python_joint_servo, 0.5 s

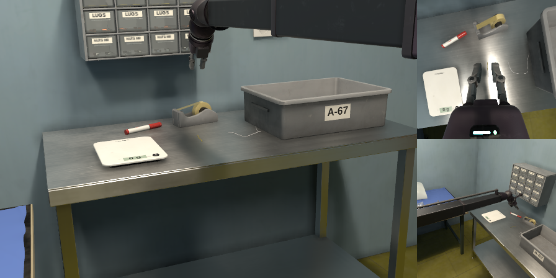R joints 43 298 298 -8 -50 -168, 910 -839 1004, 39 -52 -76, -79 -61 1, 18. Torso joints 652. Camera 300 387 1170, 41 -87 -28, -91 -42 -3
arm.servo_j([0.756, 0.298, 0.298, -0.141, -0.876, -2.932])
arm.gripper.move(0.018)
torso.move(0.652)

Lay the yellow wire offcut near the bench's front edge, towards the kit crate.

arm.servo_j([0.756, 0.297, 0.297, -0.145, -0.866, -2.930])
torso.move(0.594)
